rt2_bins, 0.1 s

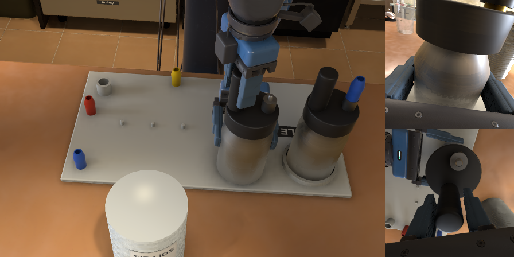R 666 73 223, 0 0 -100, 89 45 0, 41. L 663 101 95, 99 6 -8, 6 -100 0, 91. Camera 1193 20 736, -65 -2 -76, -9 99 5

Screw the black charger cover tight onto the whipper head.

0 128 128 128 128 128 174 145 128 128 128 128 128 128 35
